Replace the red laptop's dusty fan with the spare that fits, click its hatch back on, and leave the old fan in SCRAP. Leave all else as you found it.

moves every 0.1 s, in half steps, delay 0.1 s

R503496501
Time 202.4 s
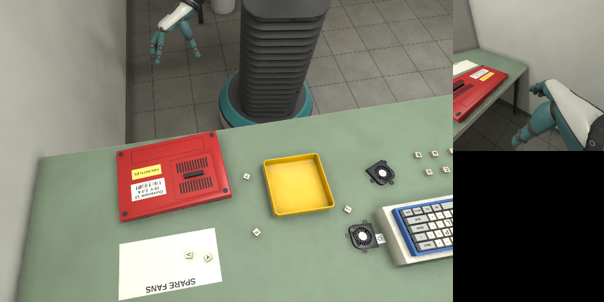C562 R461642401505587451406488469096t515488623i521606624m504606625r487607622l472604602e426626484

Rm500498500
Ri498500500m500481499r500489501l500498501
Ri496500500m500456485r500458494l502476507
Ri495500500m502445462r502437467l506446496
Rm502460457r503450448l507440468
Ri498500500m502483470l505462455
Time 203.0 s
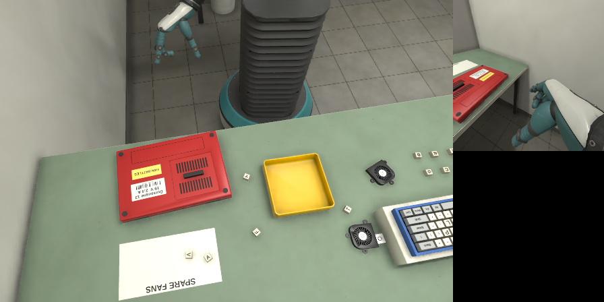C562 R461642401506587451406488469076t515488623i517605624m505552599r489549602l476561605e426626484

Rl501489465
Rm500499494l500500486
Rt500501500i500499500m500500495r500501495l500501494
R503496501501502494500t500512501i500489501
R503496501501508487500t500515501i500487501
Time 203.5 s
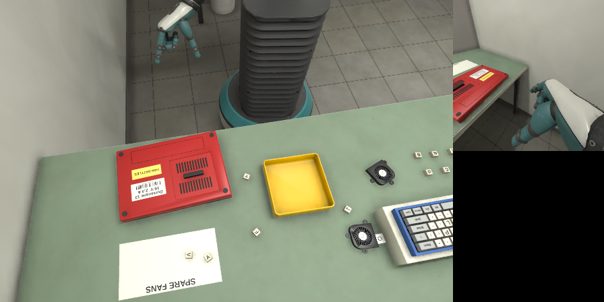C562 R461642401506587451406489469070t515489623i515604624m506543575r490540568l478538561e426626484

R501496502503512479500t500513499i500485495
R500496500505516471500t500511493i500486487
R500496500507518467500t500513484i500487483
R500496500509520466500t501510485i501490489
R500496500509520466500t501510489i501490495
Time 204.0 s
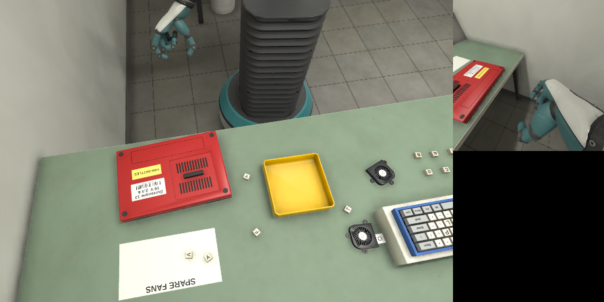C562 R461642401520586453402513482033t516513613i516578610m506544574r490540566l479539560e426625483

R501496502508520468500t501511496i501491499
R501498502508520468500t501507499i501495500
R500498500508520468500t500503500i500496500
R500496500510520467500i500498500
R500496500510520467500
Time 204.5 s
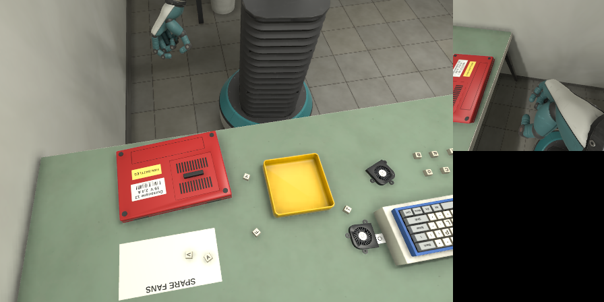C562 R461642401536581454409542502017t517524607i517568608m506543574r490540566l479539560e426625482

R500498500510522467500t500503500
R498498501511522469500t500502499i500497499r500500499l500501499
R501496502511520469500t501507497i502492497m500500497r500500497l501501498
R501496502511520469500t500502499i500497499m500500499r500500499l501500500
R501496502511522469500t500500501i499503501m500500501r500500501l500500501
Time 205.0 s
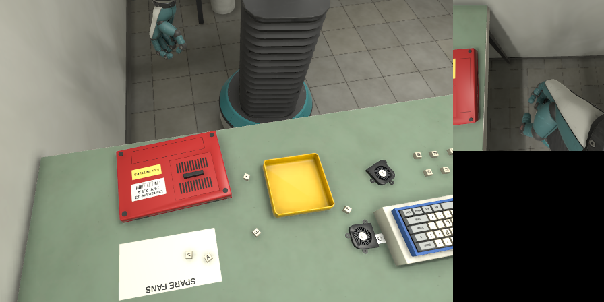C562 R461642401550572453428565523010t517528605i518563606m506543572r490540565l479539559e427625481

R500498500512522471500
R502498499512520471500
R502498499512520471500i500501500
R502496499512522468500
R502496499512522468500
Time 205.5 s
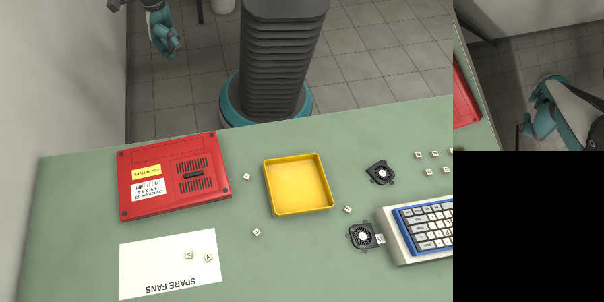C562 R461642401559563449455578543013t517527607i517567608m506543574r490540566l478539560e427626481

R503496498514522470500
R502496496512520471500
R502496496512520471500
R502496496512522471500
R503496493511522469500
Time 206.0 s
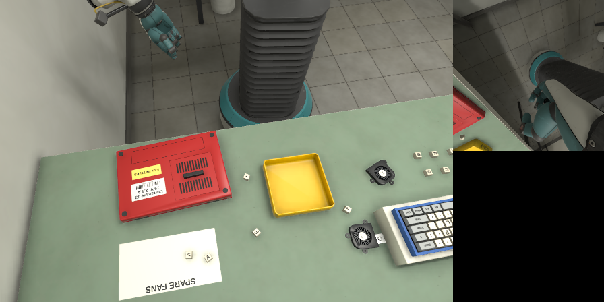C562 R461641399565551444488580559014t517527607i517567608m506543574r490540566l478539560e427628481

R503496493511522469500
R503494493511520469500
R503494493512520468500
R502494492514522470500
R503494491512522471500
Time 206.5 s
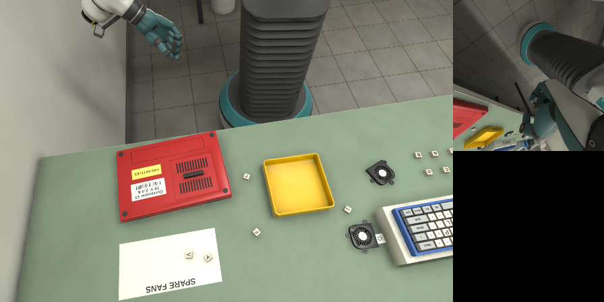C562 R461640397566539436523571566014t517527607i517567608m506543574r490540566l478539560e428630482

R503494491511520469500
R503496491511522469500
R505494492511522469500
R505494492512522471500
R503494491514522470500
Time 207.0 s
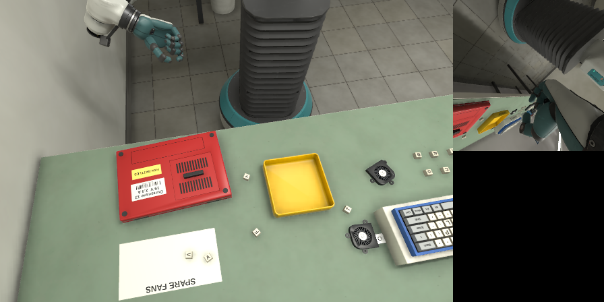C562 R461639393562528427554553565014t517527607i517567608m506543574r490540566l478539560e428631485

R505492490512520471500
R505492490512520471500
R505492490512522471500
R504494488511522469500
R506492487511522469500
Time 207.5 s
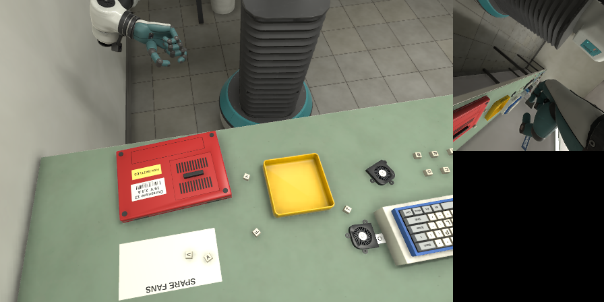C562 R462638390553522418577527557014t517527607i517567608m506543574r490540566l478539560e427632489

R506492487514522470500
R506490487512522471500
R505492490507516478500
hold
R503496501501502497500
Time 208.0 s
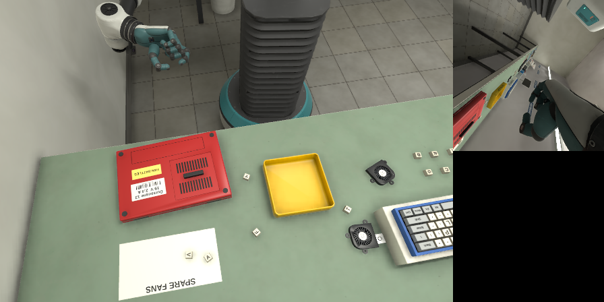C562 R462637386543519412590502544014t517527607i517567608m506543574r490540566l478539560e427632493

hold
hold
R503494498502504492500
R503492491506512480500
R505490485510520472500
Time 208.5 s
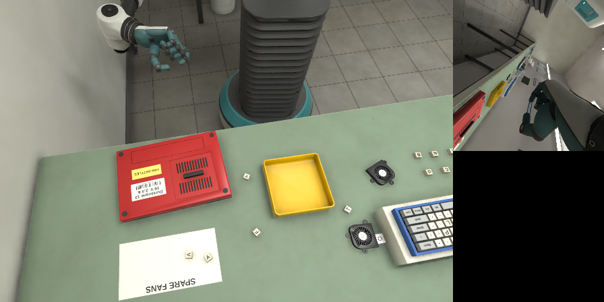C562 R462636385542518411591497542014t517527607i517567608m506543574r490540566l478539560e427633493

R505488482511522469500
R505488482511522469500
R503490483511522469500
R502490482511522469500
R504492481511522469500
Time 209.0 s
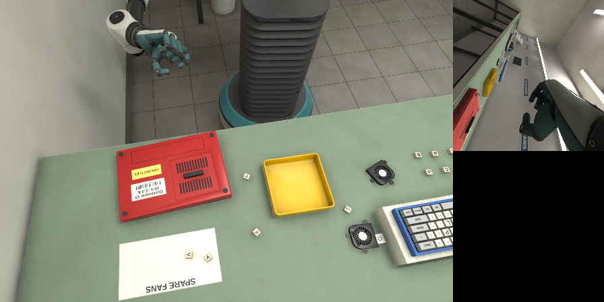C562 R462634380529518406592468522014t517527607i517567608m506543574r490540566l478539560e428634496

R507494481512522468500
R508496483514522470500
R508500483515522471500
R511502483516522473500
R515502486517522475500
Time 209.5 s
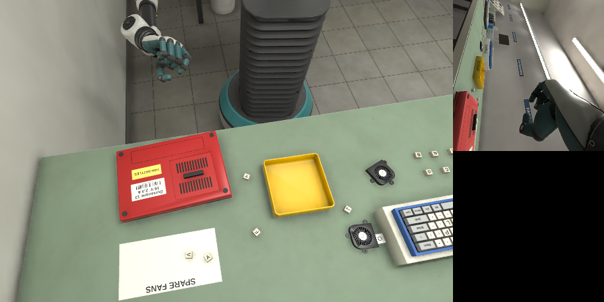C562 R463635374515524404581442498014t517527607i517567608m506543574r490540566l478539560e430640498

R517504489518524476500
R518506491519524478500
R517506493520524480500
R515502497520526480500
R512496500519528478500
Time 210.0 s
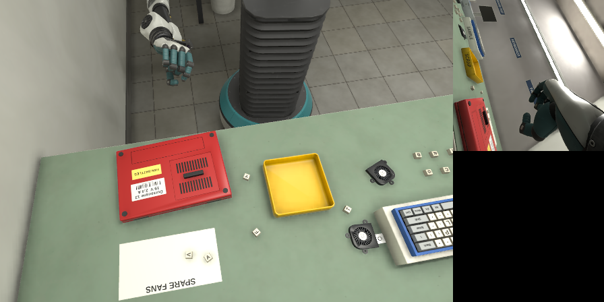C562 R466637372501539408564429471014t517527607i517567608m506543574r490540566l478539560e434648499

R507492500517528479500
R504492502519526478500
R501494504520524475500
R497492502520522475500
R494494499521518474500
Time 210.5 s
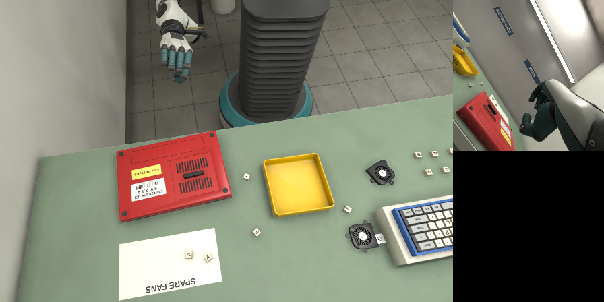C562 R466637372491556418538425445014t517527607i517567608m506543574r490540566l478539560e439655497

R494496494523514473500
R495498489525508472500
R495500484526502474500
R492502481527498475500
R489502479527496472500
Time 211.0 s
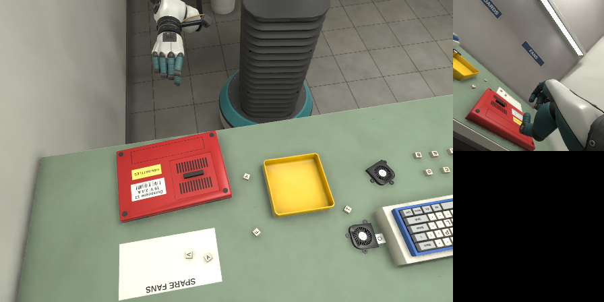C562 R464639370501574433515433427014t517527607i517567608m506543574r490540566l478539560e440655490

R485502477527496472500
R479500475526494474500
R476498478526494474500
R470496479525494472500
R466498481526494471500
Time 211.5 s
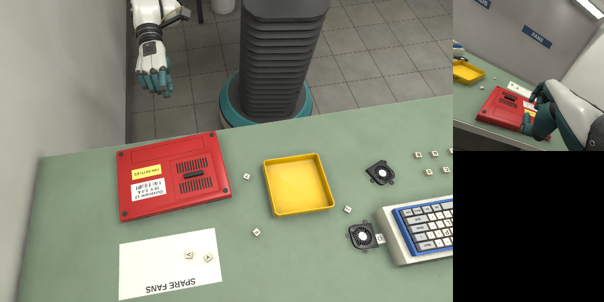C562 R459640364524585453504451413014t517527607i517567608m506543574r490540566l478539560e438649480

R463500484526494471500
R464502485525494472500
R465504487524494470500
R469504489524492470500
R473502491522490471500
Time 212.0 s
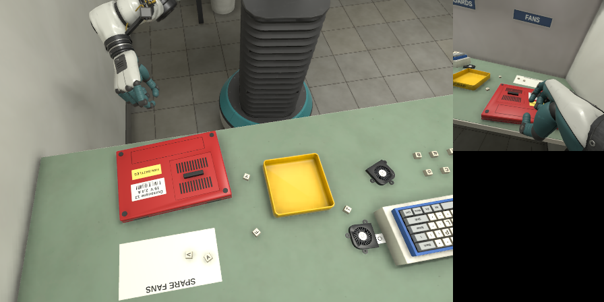C562 R450642360550583475499472404014t517527607i517567608m506543574r490540566l478539560e439644468

R476502492522488471500
R477502494521488470500
R481502496521490470500
R484502498521492470500
R489502502519494474500
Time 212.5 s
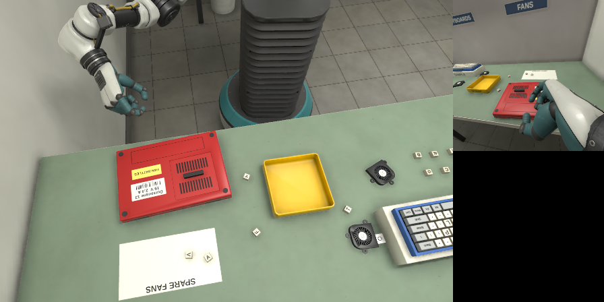C562 R445643359573568497504491401014t517527607i517567608m506543574r490540566l478539560e444637454

R493502504516496477500
R496500505511498488500
R501496504504498495500
R502496503
hold
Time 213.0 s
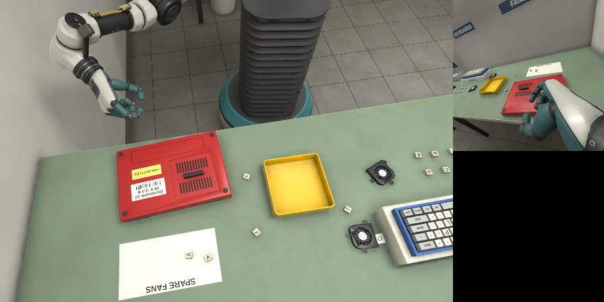C562 R443643359582557506507500400014t517527607i517567608m506543574r490540566l478539560e447630446

hold
B503497503
B511489510
B521479519
B531470527
B538464533
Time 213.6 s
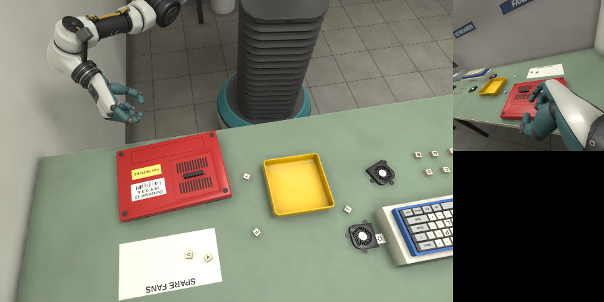C562 R444642353581558507510499400014t517527607i517567608m506543574r490540566l478539560e445629438

B541461536
B540462535
R506492506501500502500 B534466531
B527473525
B517483516
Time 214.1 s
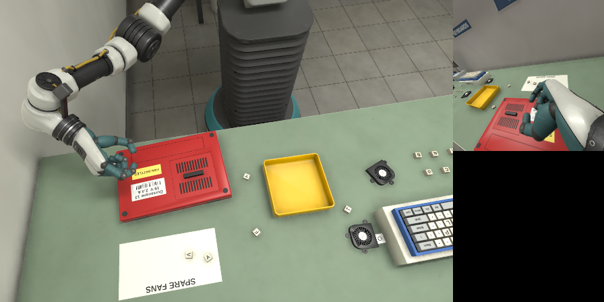C562 R445644318580557518522500402014t517527607i517567608m506543574r490540566l478539560e436629405

B507494506
hold
hold
R503498505
hold
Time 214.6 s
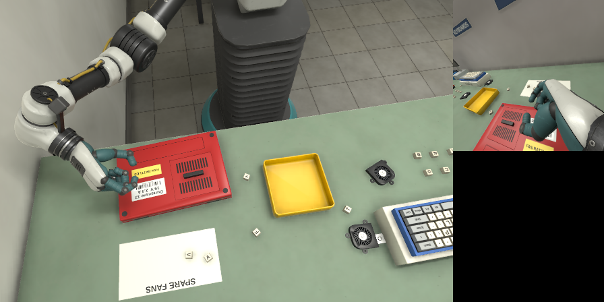C562 R447642313579558520525500403014t517527607i517567608m506543574r490540566l478539560e435630398

hold
R501496502
hold
hold
hold
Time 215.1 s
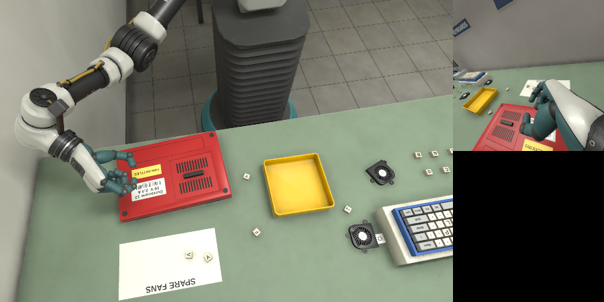C562 R446643312579557520525500403014t517527607i517567608m506543574r490540566l478539560e435629398

R505498504
R514504507499500506500
R527514511498500511500
R544526519495500518500
R560536523492500524500
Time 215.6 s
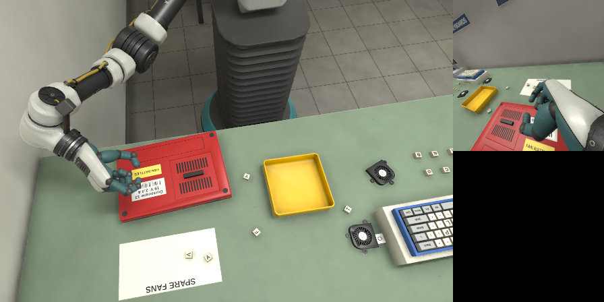C562 R449645313577561520525501403014t517527607i517567608m506543574r490540566l478539560e435633400

R572544527493500529500
R575548527492500532500
R571546525491500530500
R565542522491500527500
R550530518494500520500
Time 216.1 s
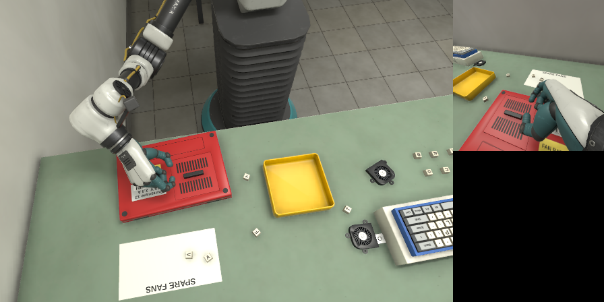C562 R465658318559579515524500403014t517527607i517567608m506543574r490540566l478539560e437650409

R534518511497500514500
R516508506
hold
hold
hold
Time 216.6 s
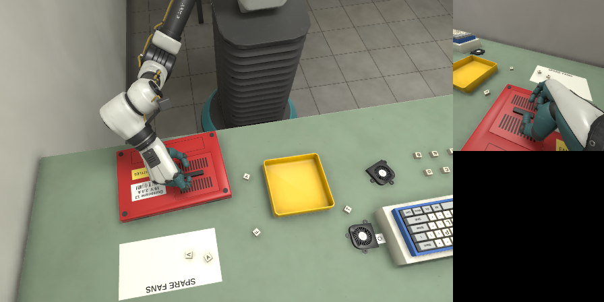C562 R472664320550586512524500403014t517527607i517567608m506543574r490540566l478539560e442657411

hold
R502494503
R503492505
hold
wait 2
R496510501t501502499i500498499
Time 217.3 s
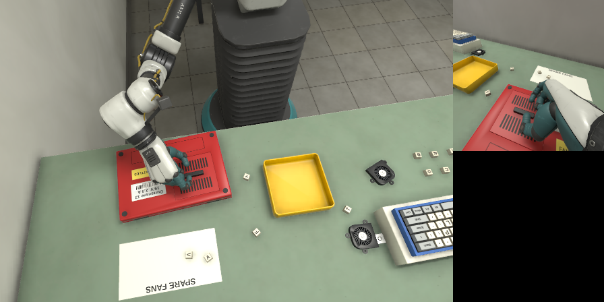C562 R473663321550586512524500403014t517527607i517567608m506543574r490540566l478539560e442657411

R490524499t501507498i501494498m500500498r500500498l501500498
R491530501t500504499i500497499m500500499r500500499l500500499
R497526502t501508497i501493497m500500498r500500498l500500498
R501522502t500497501i500502501m500500501r500500501l500500501
R501518502
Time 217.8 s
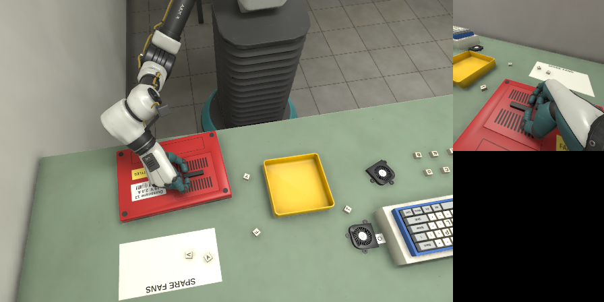C562 R471669320550586513524500403005t517533605i518563606m506543573r490540565l478539558e441658413

R501512502
hold
Rt499497501i499501501
Rt499497502
Rt499502502i500497502
Rt499503501i500496501
Ri500496501
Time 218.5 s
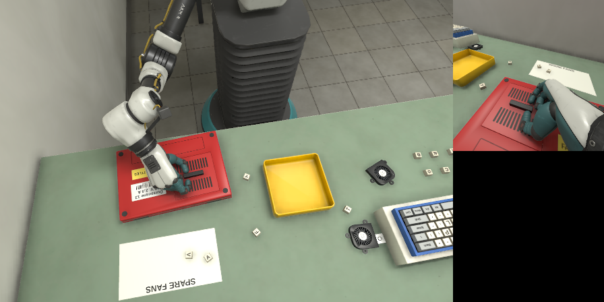C562 R471671320550586512524500403008t518530606i518563607m506543574r490540566l479539560e442659413

Rt499504500i500495500
Ri500495500
Rt500499500i501495500
Ri500495500
Rt499498500i500495500
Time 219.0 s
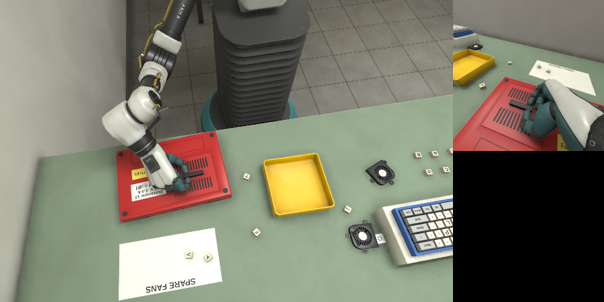C562 R471671320550586512524500403003t518532606i518558608m506543574r490540566l479539560e442659413

R503504505i500495500
Rt499501500i500500499
Rt500510496i501493495m500500499r500500499l500500499
Rt502519491i504485490m500500497r500500497l500500497
Rt502524486i505479484l501500497
Ri505478484m500500497r500500497
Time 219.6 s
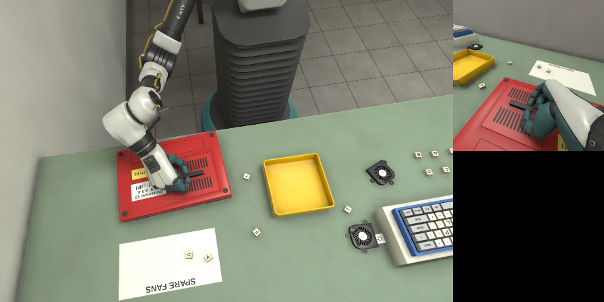C562 R471671320550586512524500403001t518533606i519556607m506543572r490540565l478539558e442659413

Ri506477483m500500497r500500497l501501498
Rm500500497l500500498
Rm500500497r500500497l500500498
Rm500500497r500500497l500500498
R502504503503500493500
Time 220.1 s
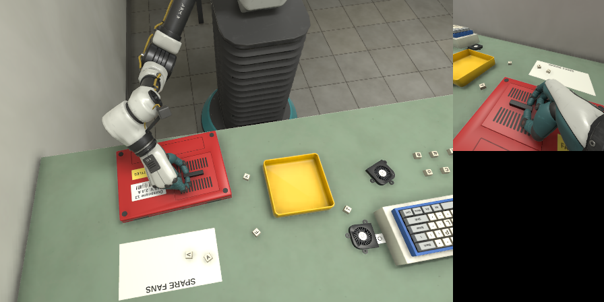C562 R471671320550586512524499403001t518534606i519556608m506543568r490540560l479540555e442659413

R502502503504500488500t503523485m500500497r500501498l500501498
R502500503506500484500
R503496505506500484500
R503494505505502485500t503523484m500501499r499501499l500501499
R503492505505500485500
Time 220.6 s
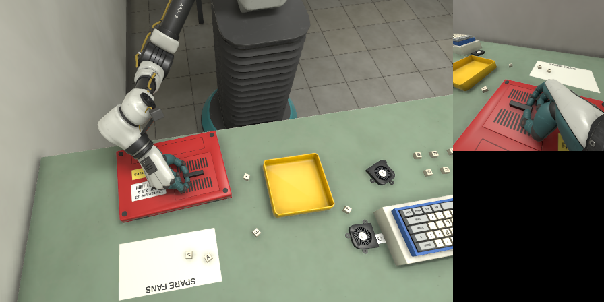C562 R471671320558580514524500403001t518534607i518556609m506543564r491541557l479541552e439657414

R506490506505500482500i506477480m500502499r499501499
R505492504505500485500
R502496503503500491500
Rr500502499
hold
